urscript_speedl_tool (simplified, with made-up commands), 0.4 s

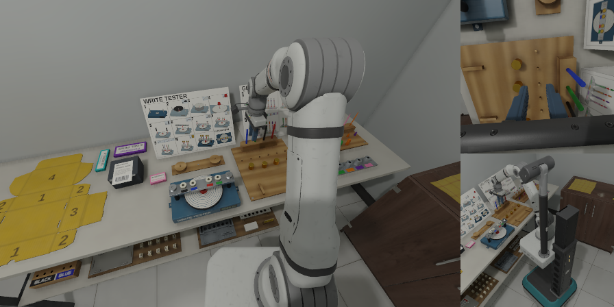R 100 525 590, -1 100 -1, -27 0 96, 26. Base. Camera 1544, 0 74 68, 100 0 0

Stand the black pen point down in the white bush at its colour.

speedl(in_tool([-0.193, 0.142, -0.020, 0.00, 0.00, 0.00]), a=5)
rq_move(194)
set_base([0.000, 0.000, 0.000])
